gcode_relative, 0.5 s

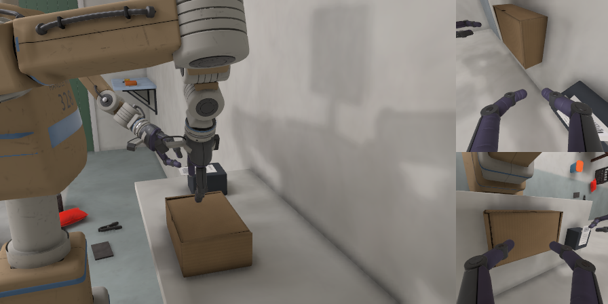R 341 -58 187, 1 47 -88, 2 88 47, 59, tips 0 -38 146, 0 38 147. L 363 270 143, 54 -71 -45, -2 52 -86, 24, tips 0 24 145, 0 -16 144. Base. Camera 165 -878 509, 28 91 -29, 95 -30 -1

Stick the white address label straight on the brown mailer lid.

T1 G91 G1 X0.4 Y0.3 Z-0.1 A0.0 B0.0 C0.0 S59.1
T2 G91 G1 X-8.0 Y98.7 Z-36.3 A-22.4 B15.3 C9.3 S29.3
T2 M100 (thumb) 0.0 -0.1 0.8
T2 M100 (index) 0.0 -3.9 0.8
